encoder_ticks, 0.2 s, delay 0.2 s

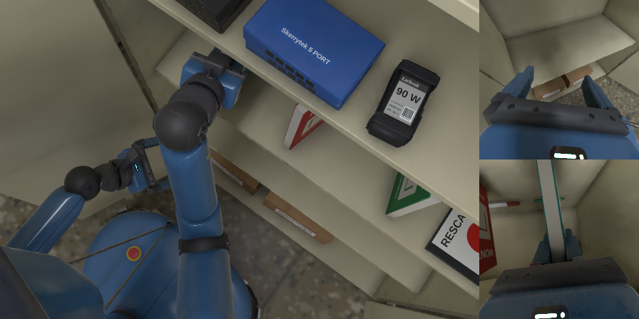R joints -43 29 128 -26 -102 12, 534 76 1054, 82 18 -54, -22 98 0, 26. L joints 0 -41 126 42 -39 122, 351 124 717, 74 -42 -53, -54 -83 -10, 94. Torso joints 534. Camera 233 -156 1870, 18 13 -98, 59 -81 0
1559,2375,3500,1754,892,2184,26,2051,1586,3481,2521,1603,3434,94,534

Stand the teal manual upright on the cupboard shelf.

1558,2358,3501,1753,911,2191,0,2051,1586,3481,2521,1603,3434,94,534
